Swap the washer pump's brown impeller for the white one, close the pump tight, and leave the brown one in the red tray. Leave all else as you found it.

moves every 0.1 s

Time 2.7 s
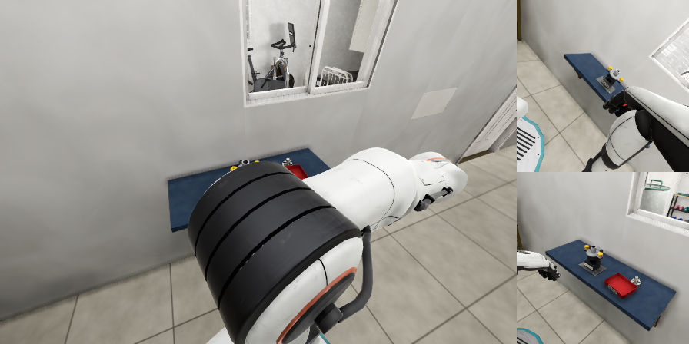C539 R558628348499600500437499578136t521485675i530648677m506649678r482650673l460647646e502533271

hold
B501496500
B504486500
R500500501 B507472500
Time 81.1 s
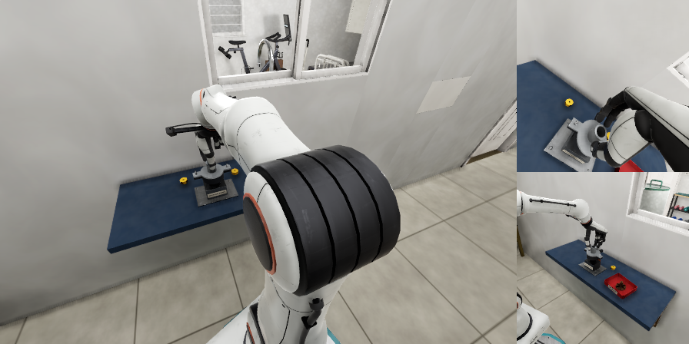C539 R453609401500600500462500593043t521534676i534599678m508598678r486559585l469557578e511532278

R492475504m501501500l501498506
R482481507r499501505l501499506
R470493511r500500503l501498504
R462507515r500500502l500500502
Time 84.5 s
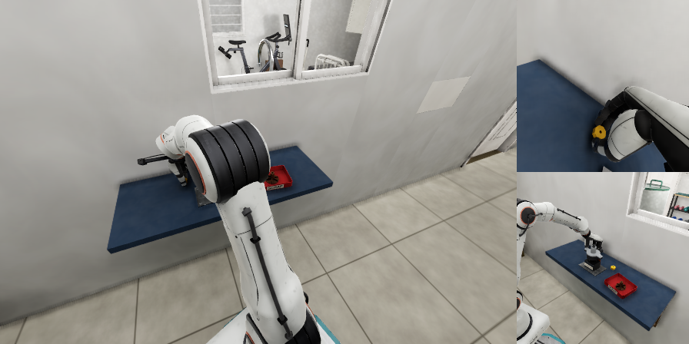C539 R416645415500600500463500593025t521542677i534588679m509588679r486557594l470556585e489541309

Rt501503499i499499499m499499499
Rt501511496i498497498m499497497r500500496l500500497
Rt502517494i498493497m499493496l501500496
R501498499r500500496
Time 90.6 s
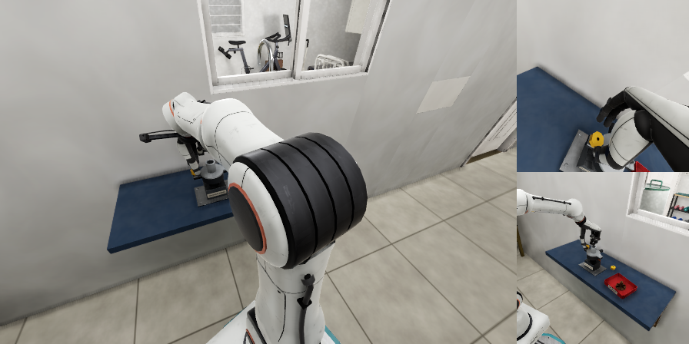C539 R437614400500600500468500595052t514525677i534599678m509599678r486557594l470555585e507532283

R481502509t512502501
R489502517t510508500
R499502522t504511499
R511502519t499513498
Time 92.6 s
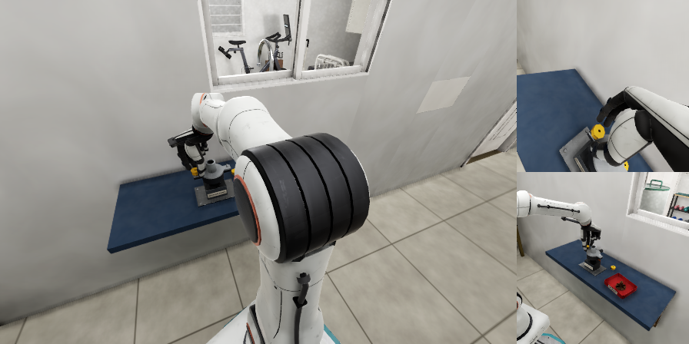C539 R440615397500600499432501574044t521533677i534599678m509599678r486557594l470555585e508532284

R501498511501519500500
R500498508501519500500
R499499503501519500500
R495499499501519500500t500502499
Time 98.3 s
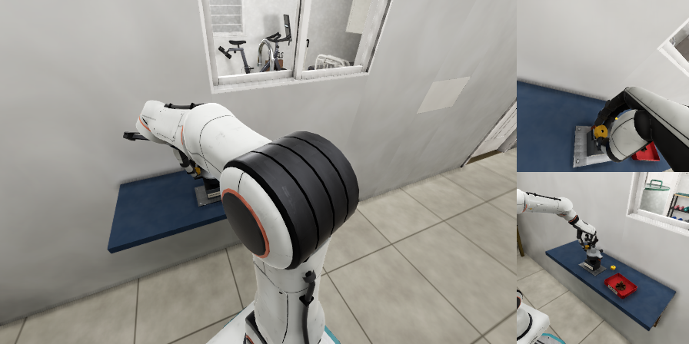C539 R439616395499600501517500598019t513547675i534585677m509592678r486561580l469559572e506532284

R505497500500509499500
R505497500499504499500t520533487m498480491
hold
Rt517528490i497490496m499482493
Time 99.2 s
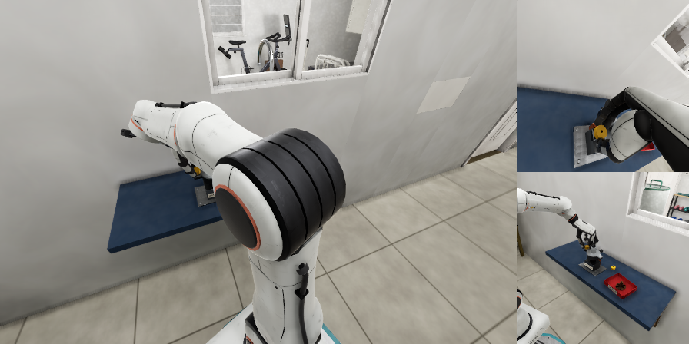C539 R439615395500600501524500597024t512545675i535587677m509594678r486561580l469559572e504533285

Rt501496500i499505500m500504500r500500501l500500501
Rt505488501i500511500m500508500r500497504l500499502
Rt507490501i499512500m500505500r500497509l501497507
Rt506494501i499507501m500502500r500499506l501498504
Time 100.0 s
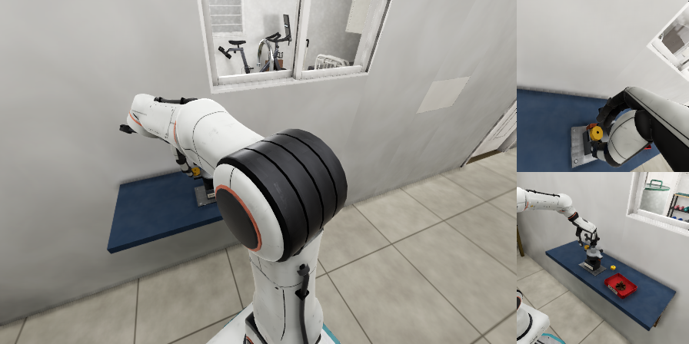C539 R440611396500600500524500597044t521534676i534599678m509599678r486558590l470556583e504533285

R504459503500490500500r500500503l500500501
R509457508500487500500r500500503
R515463515500485500500
R520478521499484500500
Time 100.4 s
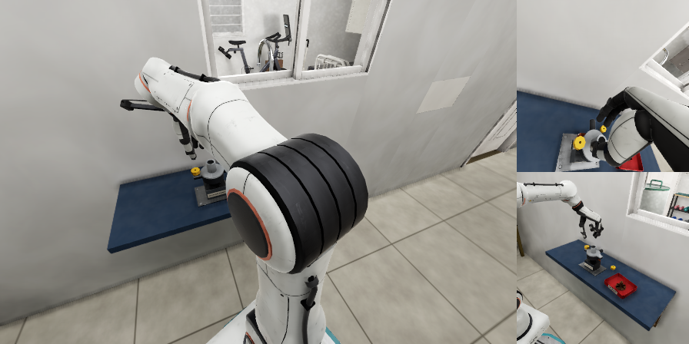C539 R445594401501600500503500600044t521534677i534599678m509599678r486557593l469556584e507532282

R523492525500484500500
R524505526500484500500
R524513525500483501500
R522519524501482501500
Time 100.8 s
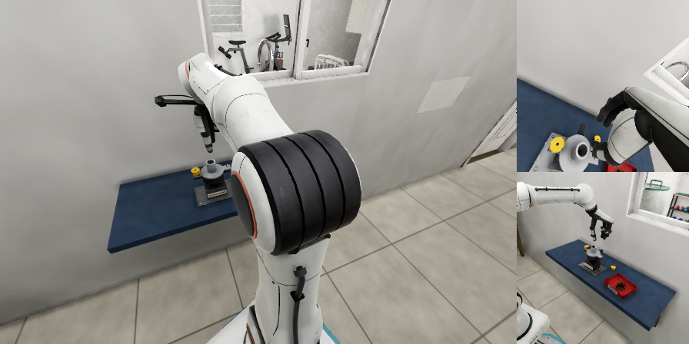C539 R454597412500600499477501597044t521534677i534599678m509599678r486557593l469556584e507533286

R521523522501482500500
R520526521501483500500
R519527520501483501500
R518530519501482501500
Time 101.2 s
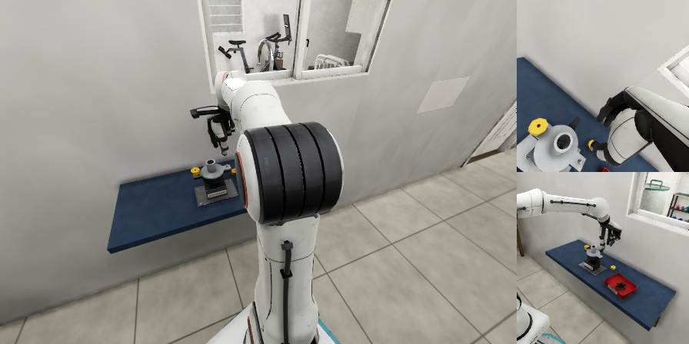C539 R463608422500600500451500587044t521534677i534599678m509599678r486557593l469556584e507534294

R518532518500482500500
R517536517500483500500
R516540516500483501500
R514542514500484500500
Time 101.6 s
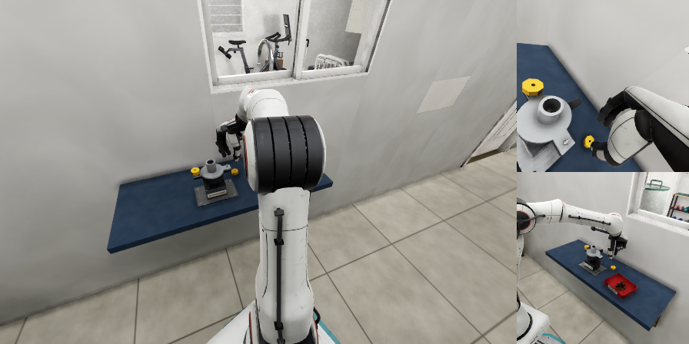C539 R470624429500600500429500571044t521534677i534599678m509599678r486557593l469556584e507538307

R510540511500487500500
R506532505500491500500
R503520501
R501509499501499500500
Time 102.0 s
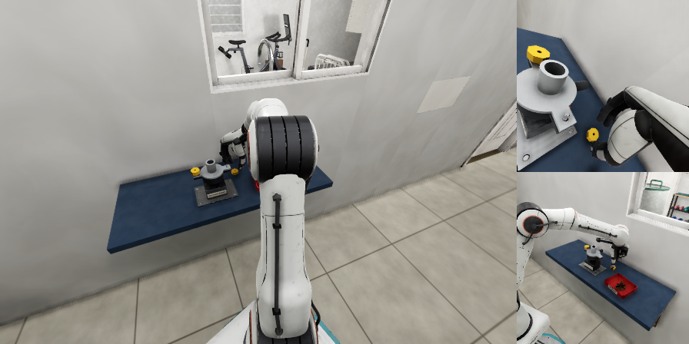C539 R472637432500600500422501562044t521534677i534599678m509599678r486557593l469556584e508542317

hold
hold
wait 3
R499498499
hold
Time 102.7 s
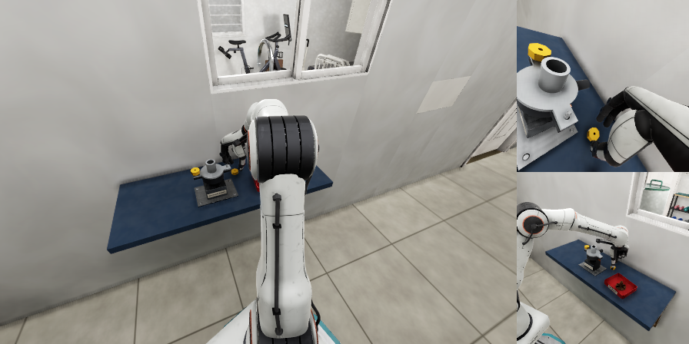C539 R472637432500600500422500562044t521534677i534599678m509599678r486557593l469556584e508542317

hold
hold
R499503499
R499508498
R499513498
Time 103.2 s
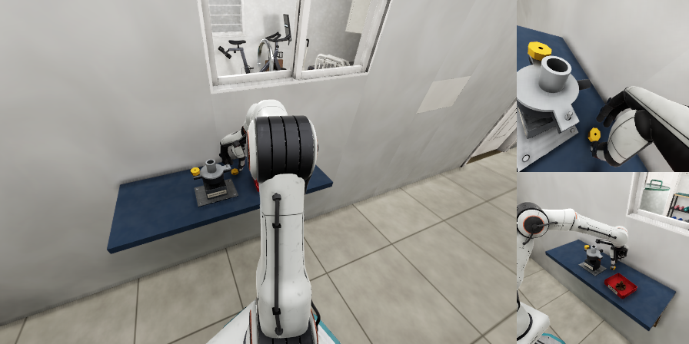C539 R471639432501600500422500562044t521534677i534599678m509599678r486557593l469556584e508542317

R499514499
R500513499
R501509499
hold
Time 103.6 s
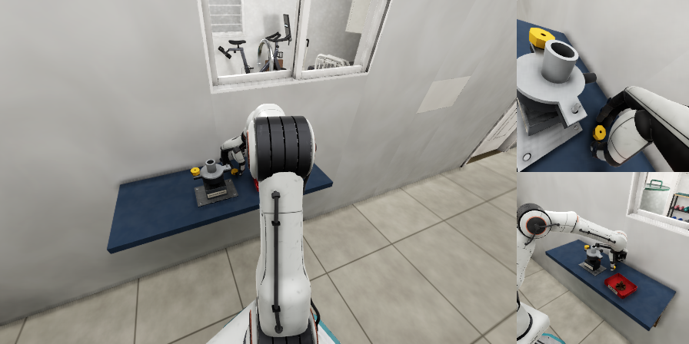C539 R471645432500600500422500562044t521534677i534599678m509599678r486557593l469556584e508543319

R500500499
hold
hold
Rt500503500i500497500m500497500
Rt500509500i500491500m500491500
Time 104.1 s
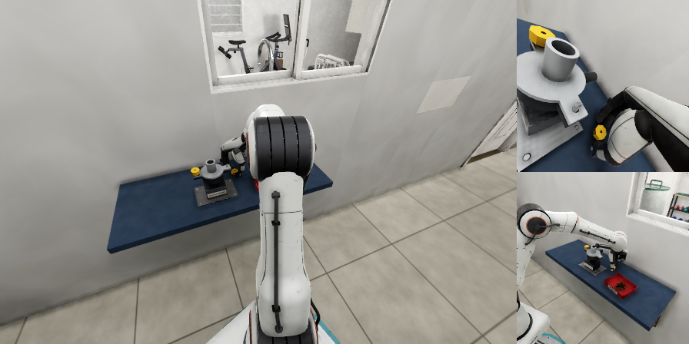C539 R471645432500600500422500562040t521536677i534597678m509597678r486557593l469556584e508543319

Rt500512500i500488500m500488500
Rt500511500i500487500m500488500
Rt500504500i500499500m500499500
Rt501505498i499500499m500498498r500500499l501500499
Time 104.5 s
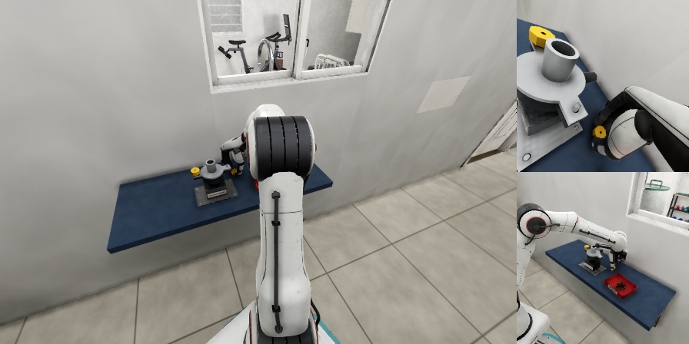C539 R471645432500600500422500562025t521542678i534588679m509590679r486557593l469556584e508543319

Rt501513496i498497498m499495497r500500496l501501496
Rt501516495i498493497m499491496
R500498500r500500496l501501496
R500492499t501511497i500494498m500492497r500500496l501501497
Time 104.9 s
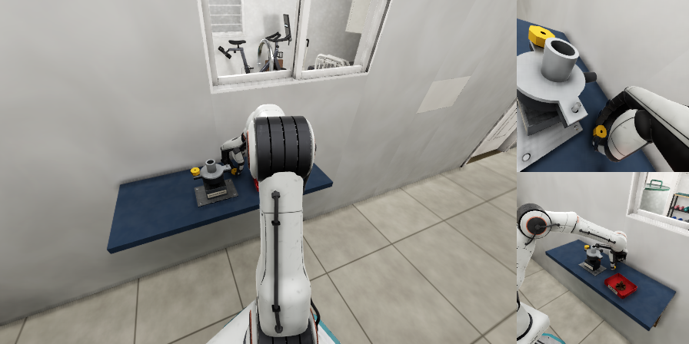C539 R471645432500600500422500562023t521544676i533588677m509590678r486557588l470557579e508543319

R500485498i500494499r500501496l501501497
R500473495r500501496l500501497
R499463491r499501496l500500497
R498457485t501512497r499501496l500501497
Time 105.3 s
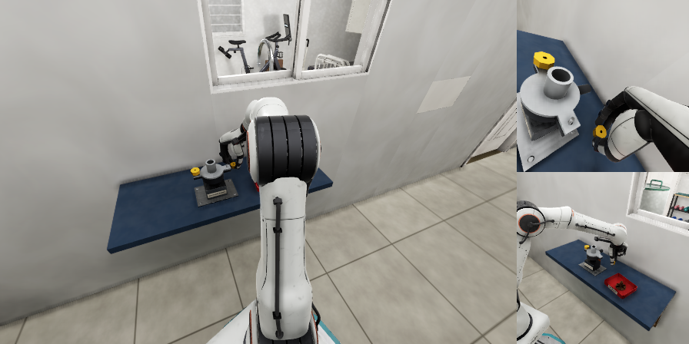C539 R471632429500600501422500562023t521544676i534587678m509589678r486558583l470558575e508540314

R498456480t501514496i499494498m500491497r499501496l500501497
R497456474t501516496i499493498
R497459470t501517495m499490496r500502498l500501498
R496462468
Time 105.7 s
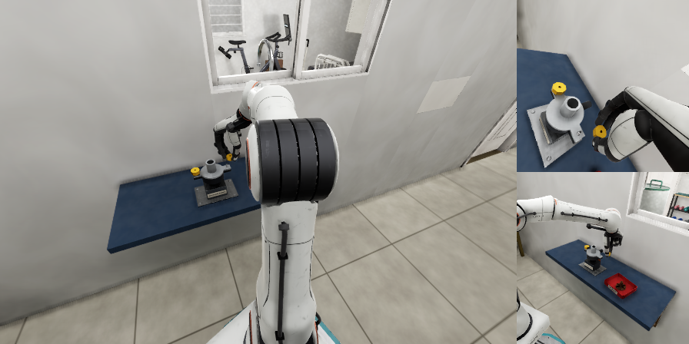C539 R469613418500600501422499562023t521544676i534587678m509589678r486560580l469560572e509535301

R496469468r500502499
R497481472
R498493478
R499504488
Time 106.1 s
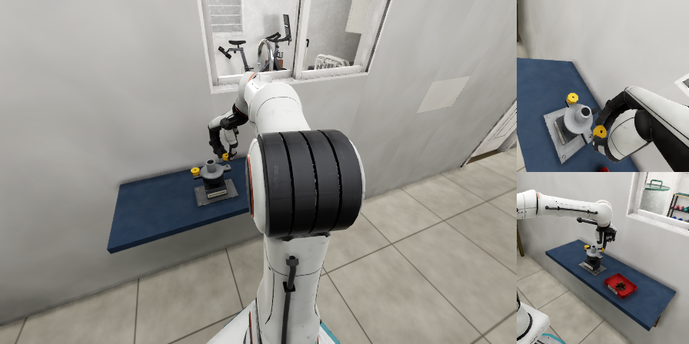C539 R468607407500600501422500562023t521544676i534587678m508589678r486561579l469560572e510533289

R499508495
R500507499t501514496i499494498m500491497
Rt501511497i499495499m500493498
hold
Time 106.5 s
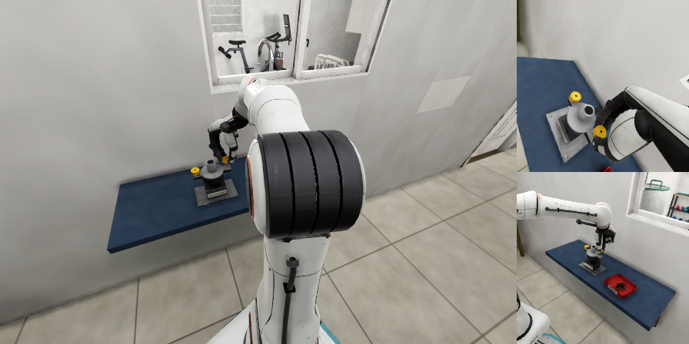C539 R468609407500600500422500562023t521544676i534587678m509590678r486561579l469560572e510533288

R500499499
Rm500492497
R499502499
R499505498
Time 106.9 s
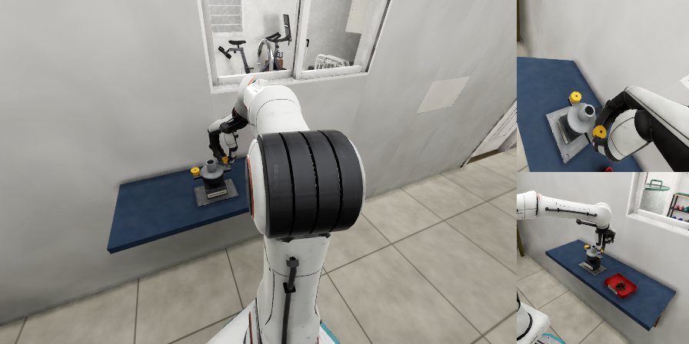C539 R468610406500600500422500562023t521544676i534587678m509589678r486561579l469560572e510533288

R499507498
R500507499
R501507500
R501509500t501514496
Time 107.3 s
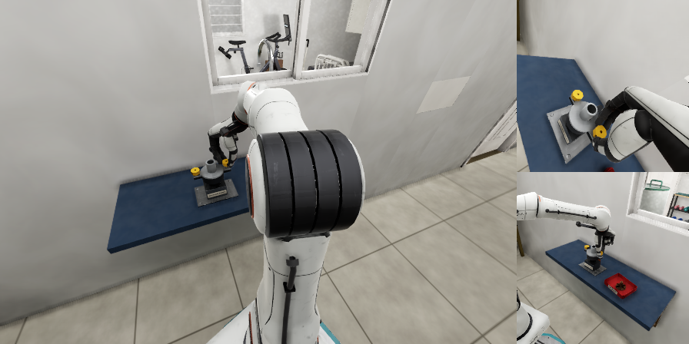C539 R467613406500600500422500562023t521543676i534587678m509589678r486561579l469560572e510533288

R501505499t501516496i499494498m499491497
Rt501513497i499495499m499492497
Rt501515496i499494498m500491496
Rt502516496i499493498m500489496
Rt501512497i499495498m500492497
Rt500504499i500498500m499497499
R500498499t500499500i500501500m499500500
Rt500499500i500501500m500501500
Rt500498500i500502500m500502500
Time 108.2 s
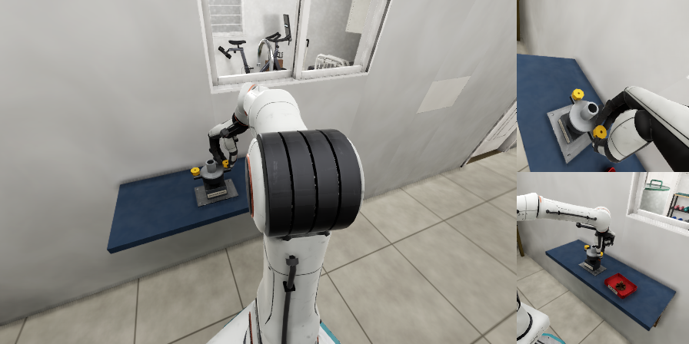C539 R467614406500600500422500562026t521542677i534589678m509591679r486561579l469560572e510533289

Rt500498500i500503500m500502500
Rt500495500i500507500m500505500r500499502l500499502
Rt500492500i500509500m500507500
R500500501t501494500r500497508l501497507
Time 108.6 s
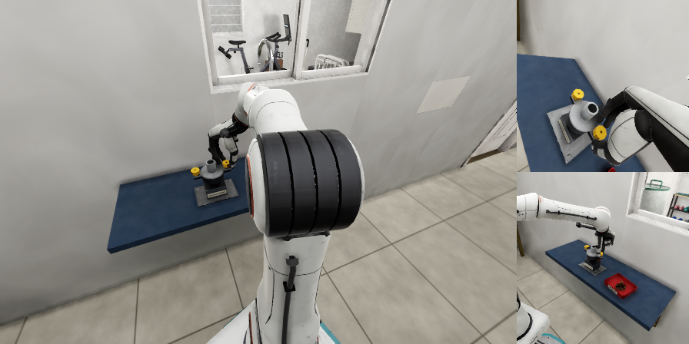C539 R467614406500600500422500562040t521536677i534597678m508598678r486560582l468559574e510533289

R501501503500500501500r500498506l502496506
R504501511l501498507
R508500520r500500503l501499505
R501500525r500500503l500501504
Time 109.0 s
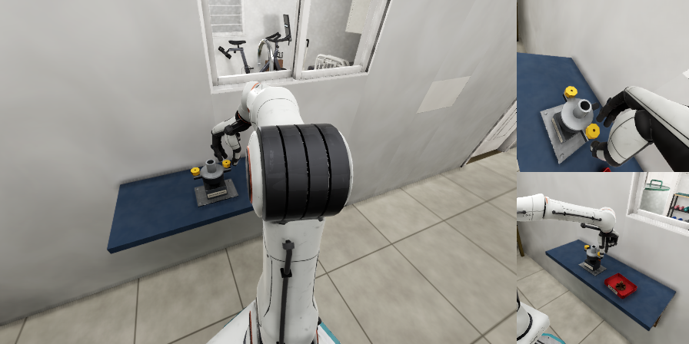C539 R469614413500600500422500562044t521534677i534599678m508599679r486558589l470555582e509534294

R491500524r500500503l500500503
R482500516r500500503
R477499508r500500503l501500501
R481499498
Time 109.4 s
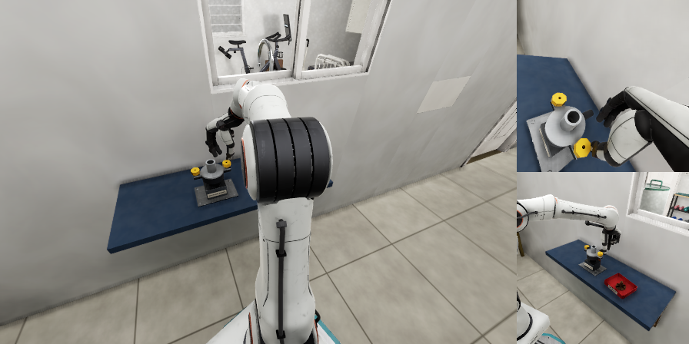C539 R461614419500600499422500562044t521534677i534599678m508599679r486558593l470556585e507536302

R490499491r500499502
R503499490
R512499491
R515499487t506495501
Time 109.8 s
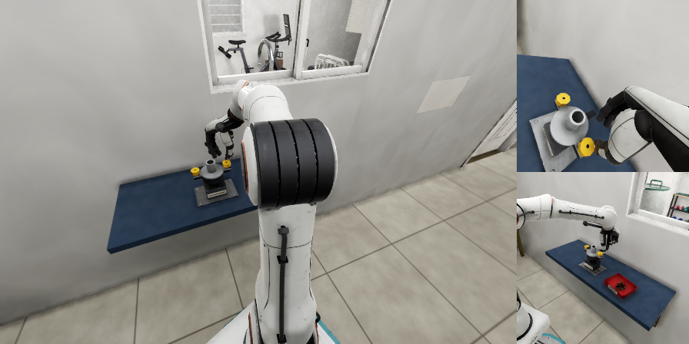C539 R463614416500600500421499562037t517541675i534599678m508599679r486557594l470556585e508535299

R513499481t506491502
R503499477t509490502
R492500478t511494501
R483500486t511500501
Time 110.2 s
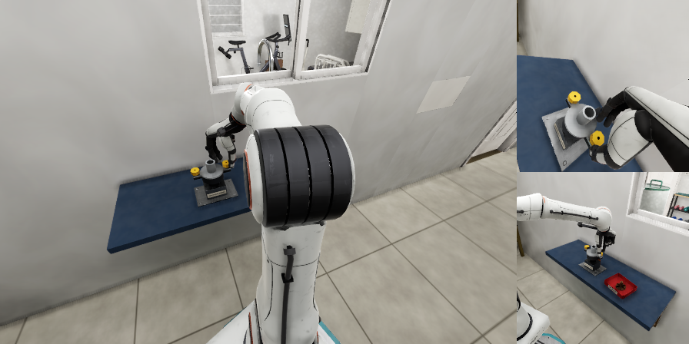C539 R463614409500600501421499562051t522526677i534599678m508599679r486557594l470556585e509533292

R479500494t508505500
R482500505t504507500
R486500513t501508499
R495500519t497508499
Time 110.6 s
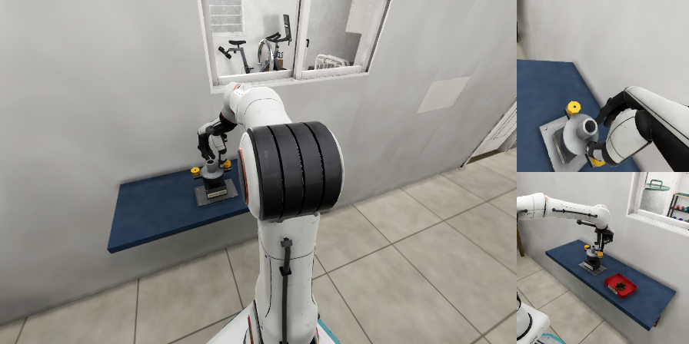C539 R456615412500600499422500562047t530531677i534599678m508599679r486557594l470556585e507534295

R505500520t495507499
R516500514t492504499
R523500504t490499500
R523500494t490493501
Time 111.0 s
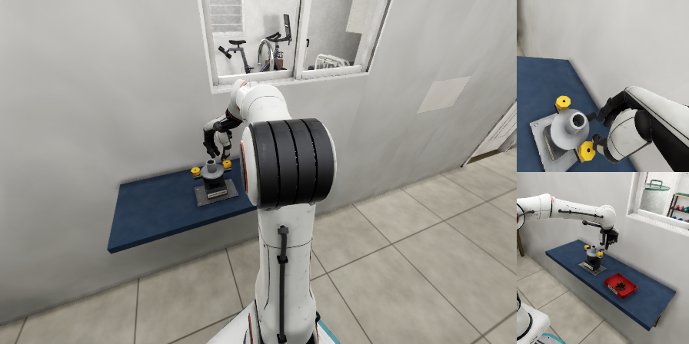C539 R462614416500600500422500562029t523548674i534599678m508599679r486557594l470556585e508535299

R519501485t492486502
R509501479t497481503
R498501477t503480504
R487502481t509486503
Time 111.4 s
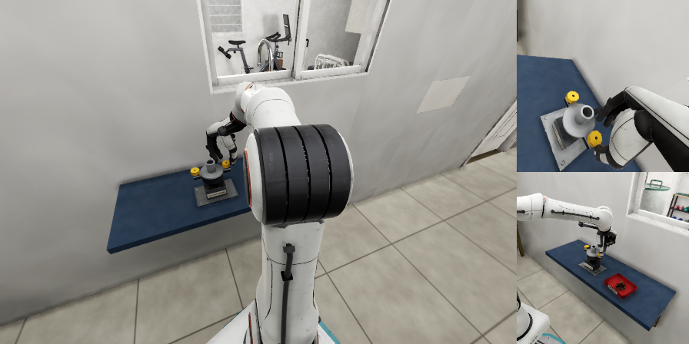C539 R464614410500600501422499562050t513528677i534599678m508599679r486557594l470556585e509533293

R481502489t511494502
R480501500t510502501
R483500510t507507500
R492500517t504511499
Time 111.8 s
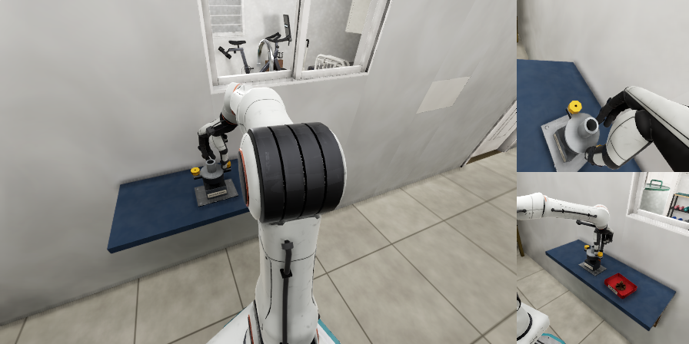C539 R456614411500600499422500562058t529520678i534599678m508599679r486557594l470556585e508534294

R500500522t498515498
R512500518t494514498
R522500510t491508499
R525500498t488500500
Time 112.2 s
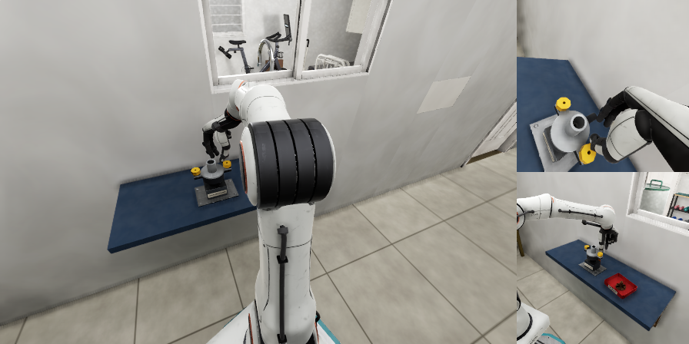C539 R461614416499600500422500563029t530549673i534599678m508599679r486557594l470556585e507535299

R521502489t487491502
R514501482t487481504
R505500477t494473506
R492501479t503476504
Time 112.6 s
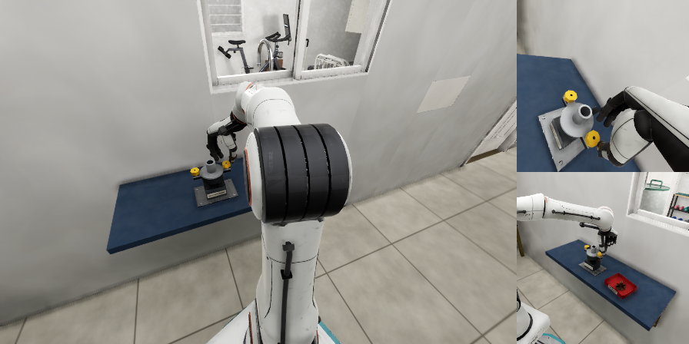C539 R464614410500600501422499562043t508535675i534599678m508599679r486557594l470556585e508534293

R484503483t508483503
R485504485t512493502
R492503486t512502501
R506500490t508506500
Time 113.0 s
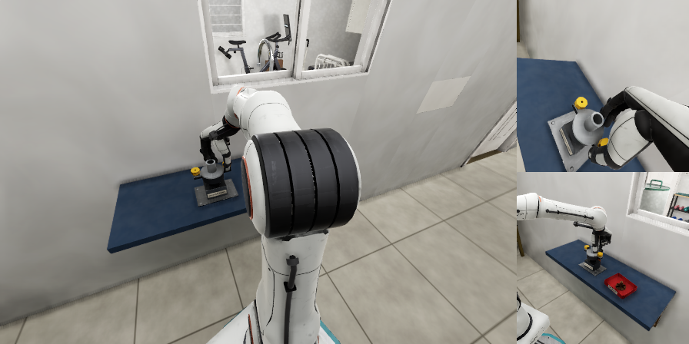C539 R460615405500600500422500562055t521524678i534601679m508599679r486557594l470556585e509533289

R518499495t502509499
R521500502t499508499
R518500507t499506499i499492498
R510499506t499503500i499495499
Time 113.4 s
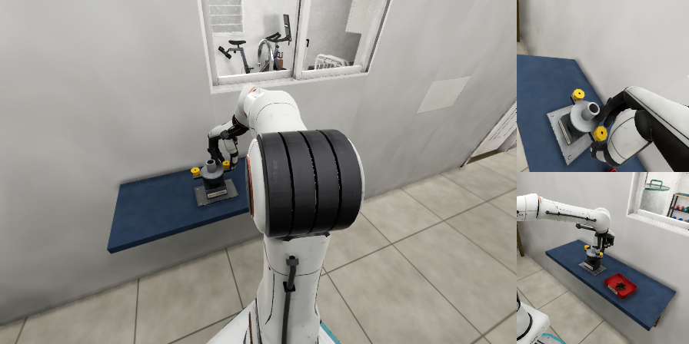C539 R467615407499600500422499562045t522533677i534598678m508599679r486557594l470556585e509533288

Ri500499500
Ri500501500
Ri500501500
Rt500503500i500498500m500497499
Rt500508499i500492500m500491499
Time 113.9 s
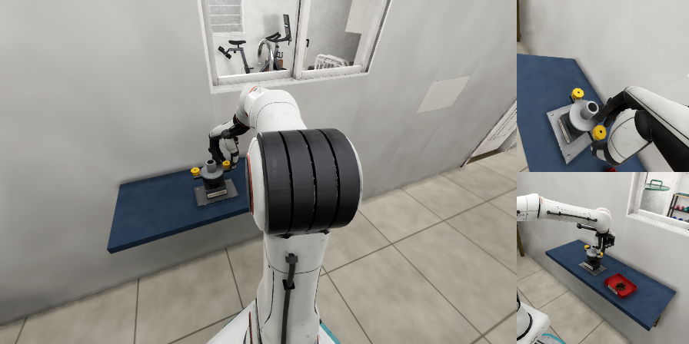C539 R468615407500600500422500562041t521535677i534597678m508598678r486557594l470556585e509533289

Rt500513500i500489501m501487500
Rt500512500i500489500m501488500
Rt500510500m500498500
R501500499t500502499i500498499m499497498
Rt501514495i499493498m499491496r500501498l500500498
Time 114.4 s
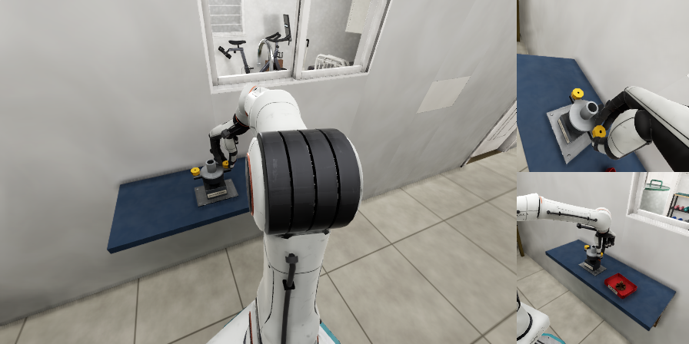C539 R468615407500600500422500562024t521543678i534588679m509591679r486557594l470556585e510533289

Rt502527490i497486495m499483493r500500496l500500496
R500500499500501500500t504538485i496480493m499478491r500500496l501500496
R500500499500509500500m499479491r500500496l501501496
R501499500500519500500r500500496l501501496
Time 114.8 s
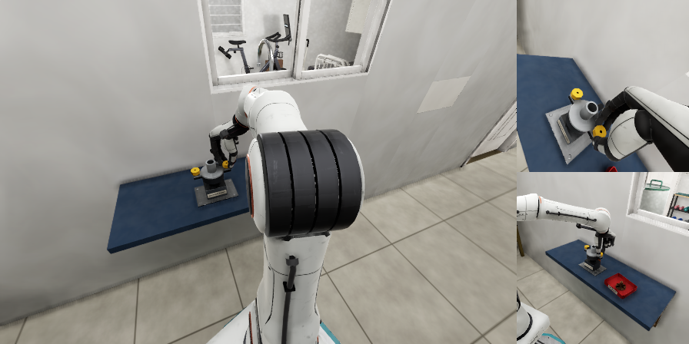C539 R467615407500600500425500567021t522545676i533586678m508589678r486557589l470556580e510533288

R501499499500523500500r500500496
R500500499501524499500r500501496l500501497
R501500499501524499500r500501496l500501497
R501499499501524500500
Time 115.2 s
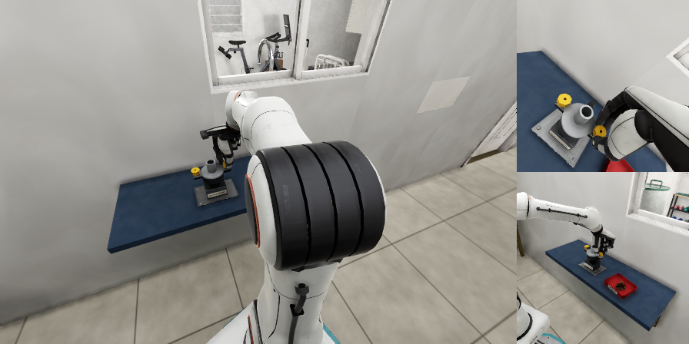C539 R468615407500600500454500589021t522545676i533587678m508589678r486558584l470558576e510532281

R500499499500523500500t503536486i497481493r499501496l500501497
R500499499500522499500
R500499499500524499500
R500499499500525500500r500502499l500501499
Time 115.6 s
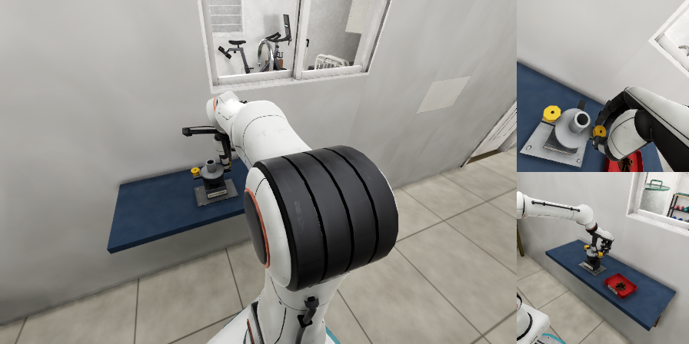C539 R468615407500600500488500599021t522545676i534586678m508589678r486558581l469559573e511532278

R501499499500526500500
R501499500500527499500
R501499500500526499500t503536486r499502499
R501499500500523499500
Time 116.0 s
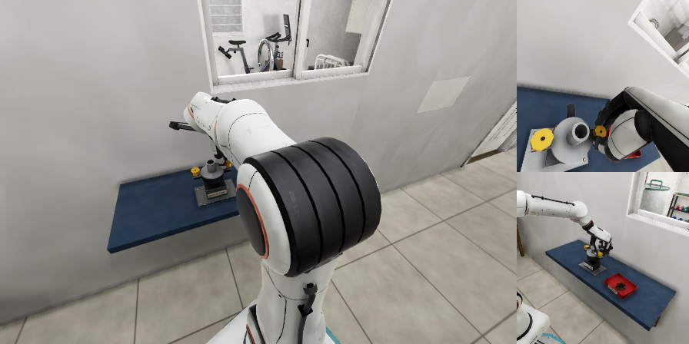C539 R468615407499600500528500596021t521545676i534586678m508589678r486560580l469560572e509532282

R501499500500514500500
hold
R502499499
hold
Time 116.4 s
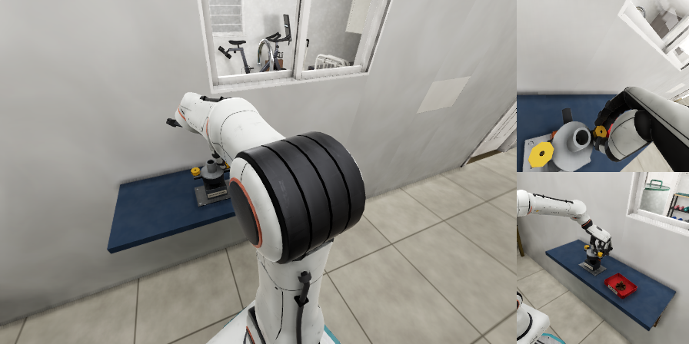C539 R467615407500600501539499592021t519545676i534585678m508589679r485561579l469560572e507532284

Rt505528490i497487495m500484493
Rt502510498i499496499m500494498
Rt500499500i500501500m499500500
Rt500499500i500501500m499501500
Rt500499500i500502500m500501500
Rt500499500i500502500m500502500
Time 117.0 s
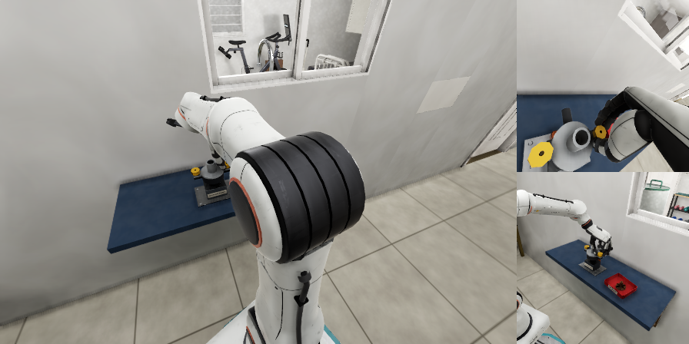C539 R468615407500600501539500592026t519542677i534588678m508591679r485561579l469560572e507532284

Rt500495500i500506500m500505500r500499502l500499502
Rt501490499i500512499m500509499l500500504
Rt502492500i499511500m501506499r500497508l500498505
Rt502496500i499506500r500498505l501497508
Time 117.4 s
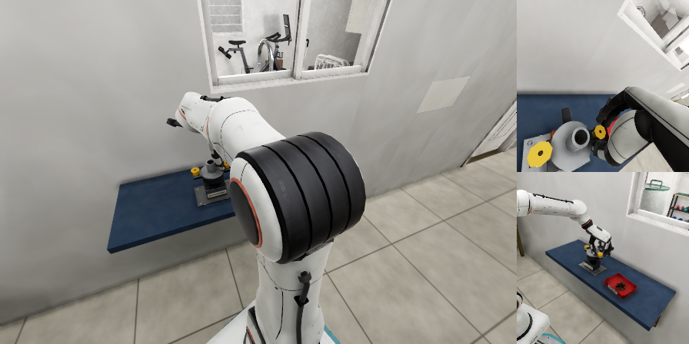C539 R468615407500600501539500592044t520534676i534599678m509599678r486559583l468559576e507532284

R500499499500499500500r501496506
R500499499500490500500i500499500r501498505l501500502
R501500500500480500500l501500502
R501500500500475500500r500500503l501500502
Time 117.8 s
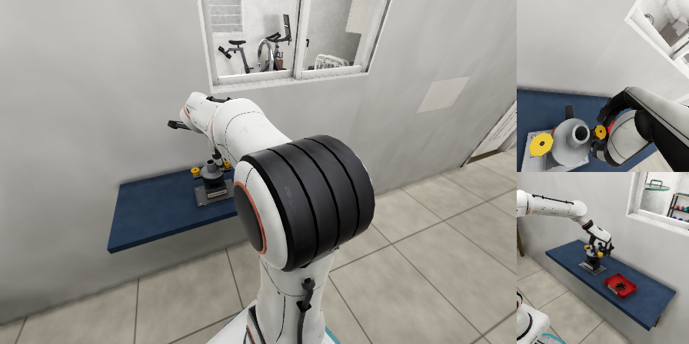C539 R468615407500600500525500597045t521533676i534599678m509599678r487556591l469557581e509532282

R501500499500473500500r499501502
R501499499500473500500r499501502l500499502
R502499499500475501500
R501499500500477501500
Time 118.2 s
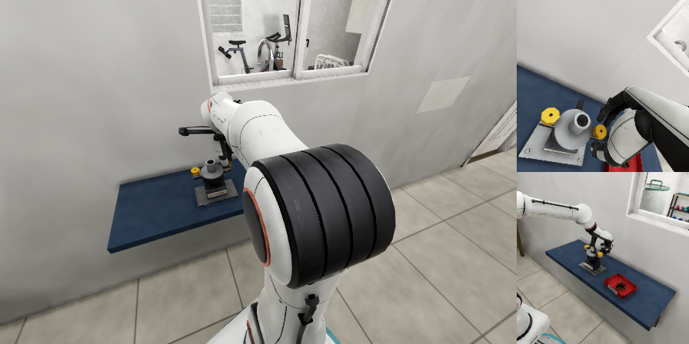C539 R468616407501600499486501599045t521533676i534599678m509599678r486557593l469556584e510532279

R501498500500477501500
R501499500500477501500r500500501l501500500
R501499500500477501500
R501500500500476501500
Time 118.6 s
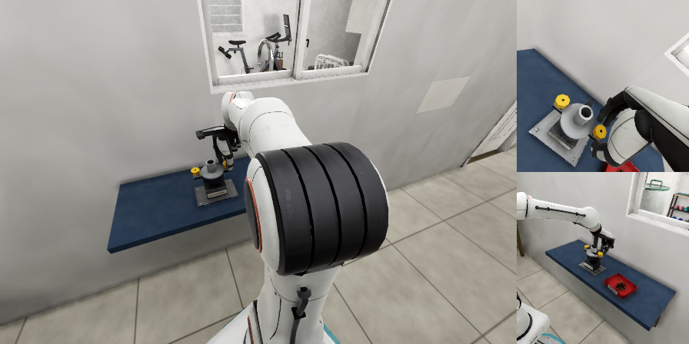C539 R468615407501600500452501588045t521533676i534599678m509599678r486557594l470555585e510532281

R501500500500476501500
R501499500500476501500
R500499500500478501500
R500499500500487501500
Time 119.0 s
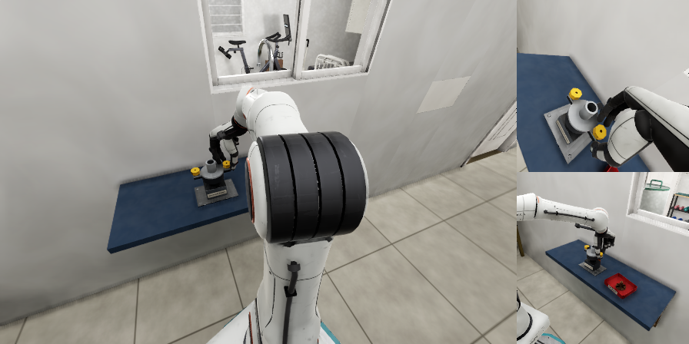C539 R468615407500600501424500565045t521533676i534599678m509599678r486557594l470555585e510533288

hold
hold
hold
hold
R501500500
